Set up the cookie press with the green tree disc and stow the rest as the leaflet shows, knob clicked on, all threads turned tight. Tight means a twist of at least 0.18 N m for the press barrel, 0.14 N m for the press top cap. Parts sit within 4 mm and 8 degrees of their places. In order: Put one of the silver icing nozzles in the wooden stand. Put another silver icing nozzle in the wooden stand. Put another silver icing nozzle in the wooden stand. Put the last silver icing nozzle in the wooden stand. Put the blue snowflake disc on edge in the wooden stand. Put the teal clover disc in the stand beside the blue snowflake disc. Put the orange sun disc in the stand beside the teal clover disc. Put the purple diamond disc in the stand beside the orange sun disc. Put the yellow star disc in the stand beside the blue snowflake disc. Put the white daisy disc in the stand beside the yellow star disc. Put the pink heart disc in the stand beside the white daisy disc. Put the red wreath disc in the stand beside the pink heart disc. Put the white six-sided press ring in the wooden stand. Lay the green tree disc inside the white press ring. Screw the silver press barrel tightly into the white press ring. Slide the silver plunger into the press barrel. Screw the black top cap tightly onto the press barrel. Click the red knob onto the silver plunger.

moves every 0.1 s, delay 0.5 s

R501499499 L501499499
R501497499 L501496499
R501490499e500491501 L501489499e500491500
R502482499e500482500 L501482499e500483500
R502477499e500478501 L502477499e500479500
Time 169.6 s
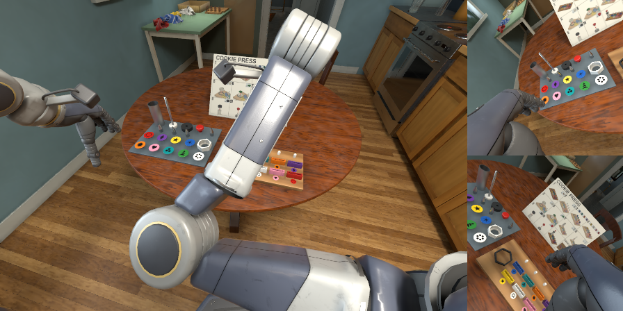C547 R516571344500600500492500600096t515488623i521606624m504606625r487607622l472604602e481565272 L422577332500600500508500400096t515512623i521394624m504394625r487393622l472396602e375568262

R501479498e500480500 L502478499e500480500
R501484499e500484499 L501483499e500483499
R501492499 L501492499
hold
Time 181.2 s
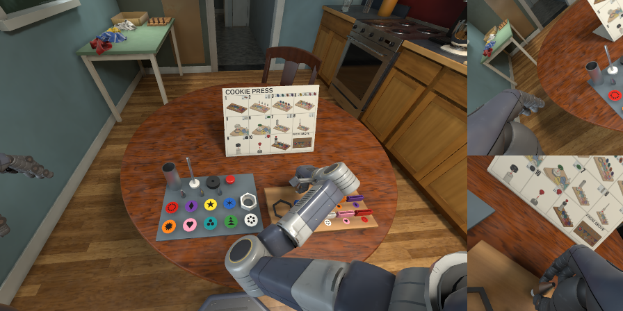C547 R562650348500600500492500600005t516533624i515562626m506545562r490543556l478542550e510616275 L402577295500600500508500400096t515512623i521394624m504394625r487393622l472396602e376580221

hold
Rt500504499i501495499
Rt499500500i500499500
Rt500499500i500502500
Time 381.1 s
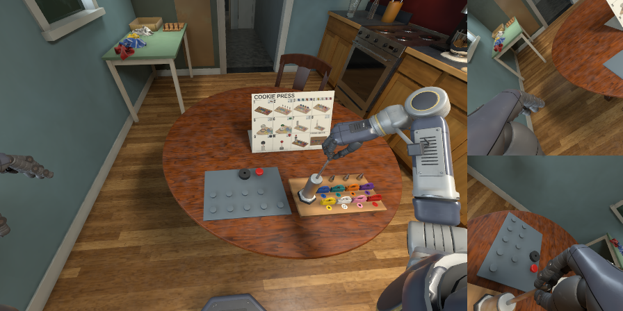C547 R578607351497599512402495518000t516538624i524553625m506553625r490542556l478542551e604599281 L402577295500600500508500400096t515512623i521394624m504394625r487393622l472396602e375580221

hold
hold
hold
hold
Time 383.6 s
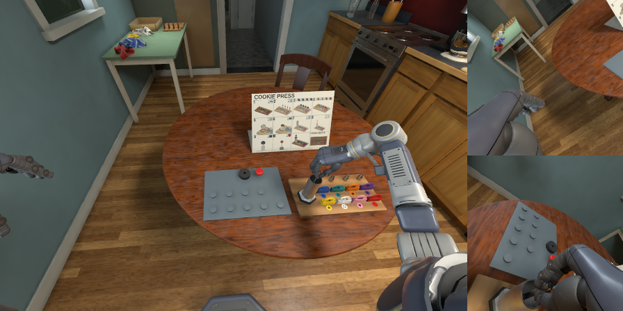C547 R578636354496600505402495519000t516538624i524553625m506553625r490542556l478542551e601606277 L402577295500600500508500400096t515512623i521394624m504394625r487393622l472396602e375580221

Rt500484499i498516498m500514499
Rr500500502
Rm500502500r500500502
Rr500500502
Rr500500502
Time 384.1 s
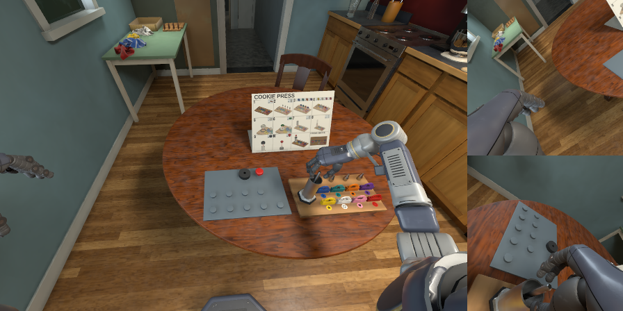C547 R578636354496600505402495519053t515512625i525578626m506582626r490541562l479539557e601606277 L402577295500600500508500400096t515512623i521394624m504394625r487393622l472396602e375580221

R500498499
R500489499r500499501
R498478500r500499501
R487473506500502500500
R473475512499503500500
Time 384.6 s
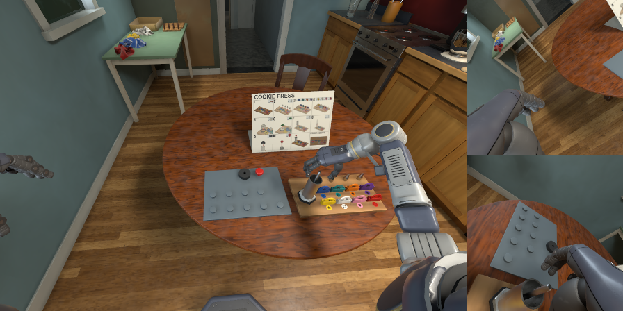C547 R578636354496600505402495519066t515506624i524587625m506587625r490541565l479539559e601606277 L402577295500600500508500400096t515512623i521394624m504394625r487393622l472396602e375580221

R458486519499504499500
R448499524499506499500e485497522
R444508525499507500500e481499522
R444512525499507500500e478500522
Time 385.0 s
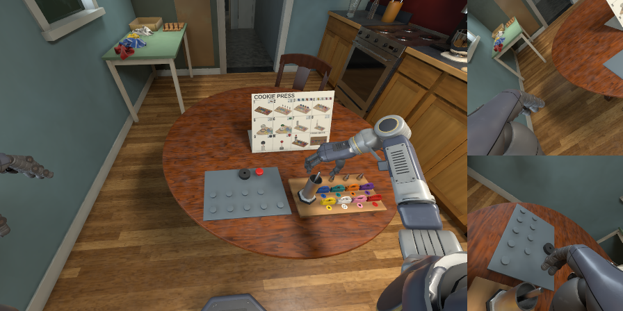C547 R576628355496600505402495520066t515506624i524587625m506587625r490540566l479539559e601604279 L401577295500600500508500400096t515512623i521394624m504394625r487393622l472396602e375580221

R445517525499506500500
R447520524500506500500
R449524524500506500500
R451529523500506500500
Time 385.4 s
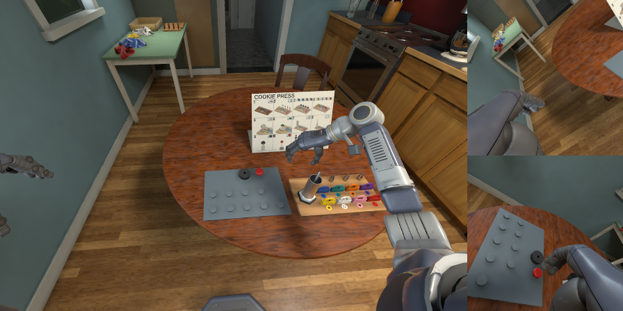C547 R555626365497600503404496528066t515506624i524587625m506587625r490540566l479539559e595602289 L402577295500600500508500400096t515512623i521394624m504394625r487393622l472396602e375580221

R455536521500506499500
R461543518500505499500
R473547512501503500500
R485546507501502500500e479505503
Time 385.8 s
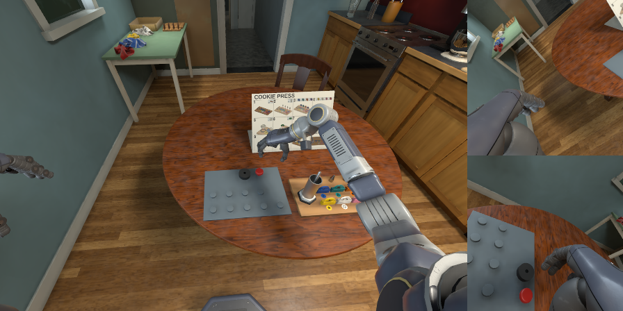C547 R531635376498600501407497536066t515506624i524587625m506587625r490540566l479539559e583602298 L402577295500600500508500400096t515512623i521394624m504394625r487393622l472396602e375580221

R495536503e487503501
R500523500
R502512499
hold
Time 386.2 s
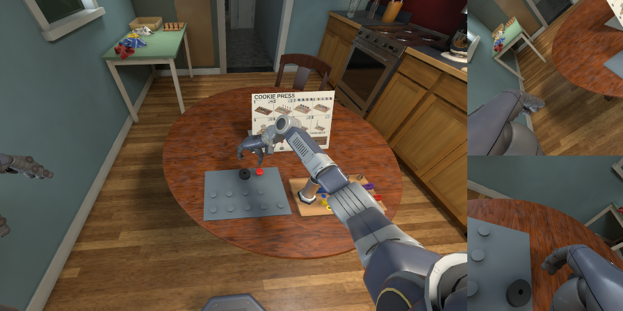C547 R515653384499600500409499542066t515506624i524587625m506587625r490540566l479539559e569603304 L402577295500600500508500400096t515512623i521394624m504394625r487393622l472396602e376580221

R501500499
hold
R501501499
R501511499
